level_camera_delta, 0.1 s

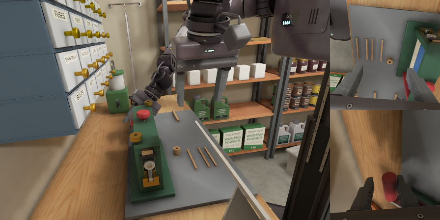R -147 296 612, -60 66 -44, 70 71 11, 36. L 64 125 365, -4 97 25, -99 0 -16, 70. Base. Camera 371, -2 38 93, 100 7 0

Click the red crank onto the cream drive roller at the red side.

R501493500500500500499 L500500500 B500500500
